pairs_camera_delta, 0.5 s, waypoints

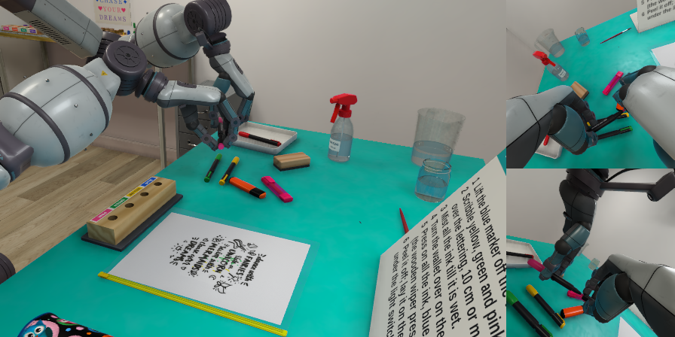R -75 -63 899, 35 83 44, 93 -36 -6, 9, tips 22 43 153, 35 72 155, 9 72 154. L -79 -112 999, -38 85 37, -92 -31 -24, 7, tips 22 -44 153, 34 -72 155, 9 -72 153. Base. Camera 450, 4 -90 -43

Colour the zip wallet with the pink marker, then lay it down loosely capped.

R: position x=+3 y=+9 z=-19 grip=-9 thumb thumb_x=+2 thumb_y=+24 thumb_z=-9 index index_x=-4 index_y=-13 index_z=-5 middle middle_x=-1 middle_y=-11 middle_z=-5 | L: position x=+0 y=+0 z=+0 grip=-7 thumb thumb_x=+2 thumb_y=-22 thumb_z=-8 index index_x=-2 index_y=+12 index_z=-4 middle middle_x=-1 middle_y=+11 middle_z=-5
